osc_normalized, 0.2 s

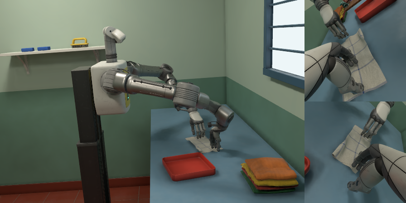R 609 -123 837, 0 -7 -100, -18 98 -7, 42, tips 14 22 134, 25 80 135, 6 80 135, -11 81 131. L 532 126 832, 0 -1 -100, -35 94 -1, 59, tips 12 -13 134, 25 -88 135, 6 -89 135, -11 -89 131. Base. Camera 298 -1704 1482, -2 98 -22, 100 0 -7

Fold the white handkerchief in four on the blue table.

[0.002, 0.000, -0.040, 0.001, -0.012, 0.001, 0.19, 0.000, 0.000, 0.000, 0.000, 0.000, 0.000, 0.000, 0.000, 0.000, 0.000, 0.000, 0.000, 0.003, -0.015, -0.033, -0.013, -0.013, -0.014, -0.13, 0.000, 0.000, 0.000, 0.000, 0.000, 0.000, 0.000, 0.000, 0.000, 0.000, 0.000, 0.000, 0.000, 0.000, 0.000]
